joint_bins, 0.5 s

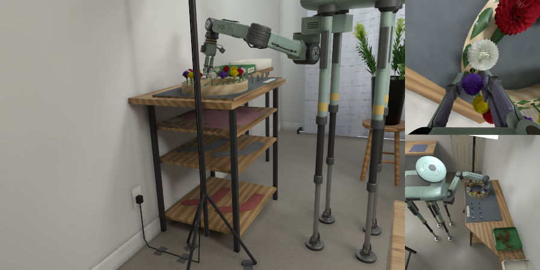R joints -74 106 77 103 -96 -96 -77, 709 197 943, 15 15 -98, -72 69 0, 33. Torso joints 597. Base. Camera -250 1804 1130, 51 -81 -28, -85 -52 -6

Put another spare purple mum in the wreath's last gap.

128 128 128 128 128 128 128 119 128 128 128 128
